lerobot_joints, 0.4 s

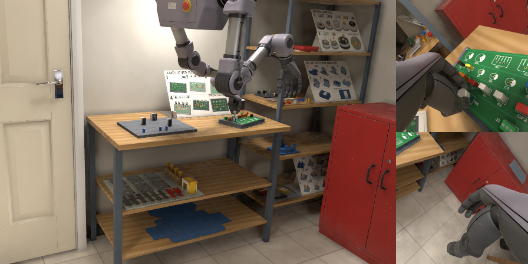R joints -15 3 140 0 -100 0, 314 -288 284, -21 -5 -98, 98 0 -21, 60, tips 15 9 125, 24 84 126, 5 84 125, -14 85 122, -36 84 110. L joints 22 -2 54 22 -41 -37, 584 203 57, 5 -1 -100, -90 43 -5, 10, tips 14 -34 124, 22 -59 125, 5 -59 125, -12 -43 56, -28 -40 51. Torso joints 658. Base. Camera -1199 -1228 564, 69 67 -27, 71 -71 6
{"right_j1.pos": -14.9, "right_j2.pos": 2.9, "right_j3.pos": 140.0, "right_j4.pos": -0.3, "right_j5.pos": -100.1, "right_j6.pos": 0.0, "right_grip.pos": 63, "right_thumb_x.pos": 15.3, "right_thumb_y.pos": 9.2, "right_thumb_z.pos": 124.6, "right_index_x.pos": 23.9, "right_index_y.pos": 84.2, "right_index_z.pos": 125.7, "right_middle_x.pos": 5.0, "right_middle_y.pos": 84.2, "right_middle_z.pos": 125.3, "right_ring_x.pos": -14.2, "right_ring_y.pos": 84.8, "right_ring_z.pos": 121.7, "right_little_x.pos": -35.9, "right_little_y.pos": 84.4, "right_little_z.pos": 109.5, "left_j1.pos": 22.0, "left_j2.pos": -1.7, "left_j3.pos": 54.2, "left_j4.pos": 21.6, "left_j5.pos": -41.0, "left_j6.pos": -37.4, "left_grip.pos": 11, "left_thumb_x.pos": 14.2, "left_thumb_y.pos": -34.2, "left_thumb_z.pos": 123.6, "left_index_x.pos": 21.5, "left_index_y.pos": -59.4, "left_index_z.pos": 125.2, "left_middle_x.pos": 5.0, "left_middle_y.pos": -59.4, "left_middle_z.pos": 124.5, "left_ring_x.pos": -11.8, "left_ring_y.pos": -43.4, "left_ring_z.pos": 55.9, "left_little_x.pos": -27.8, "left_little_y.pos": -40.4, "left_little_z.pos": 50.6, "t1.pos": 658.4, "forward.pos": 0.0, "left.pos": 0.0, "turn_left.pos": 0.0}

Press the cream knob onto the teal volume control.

{"right_j1.pos": -15.1, "right_j2.pos": 2.7, "right_j3.pos": 140.0, "right_j4.pos": -0.5, "right_j5.pos": -100.0, "right_j6.pos": -0.2, "right_grip.pos": 63, "right_thumb_x.pos": 15.4, "right_thumb_y.pos": 8.8, "right_thumb_z.pos": 124.5, "right_index_x.pos": 24.0, "right_index_y.pos": 84.4, "right_index_z.pos": 125.7, "right_middle_x.pos": 5.0, "right_middle_y.pos": 83.7, "right_middle_z.pos": 125.3, "right_ring_x.pos": -14.6, "right_ring_y.pos": 85.5, "right_ring_z.pos": 121.7, "right_little_x.pos": -35.8, "right_little_y.pos": 84.3, "right_little_z.pos": 109.7, "left_j1.pos": 22.0, "left_j2.pos": -1.7, "left_j3.pos": 52.0, "left_j4.pos": 22.5, "left_j5.pos": -39.2, "left_j6.pos": -38.5, "left_grip.pos": 0, "left_thumb_x.pos": 17.1, "left_thumb_y.pos": -55.4, "left_thumb_z.pos": 115.6, "left_index_x.pos": 20.6, "left_index_y.pos": -47.4, "left_index_z.pos": 120.5, "left_middle_x.pos": 5.0, "left_middle_y.pos": -48.1, "left_middle_z.pos": 119.8, "left_ring_x.pos": -11.7, "left_ring_y.pos": -43.5, "left_ring_z.pos": 55.9, "left_little_x.pos": -27.4, "left_little_y.pos": -39.7, "left_little_z.pos": 51.1, "t1.pos": 658.4, "forward.pos": 0.0, "left.pos": 0.0, "turn_left.pos": 0.0}
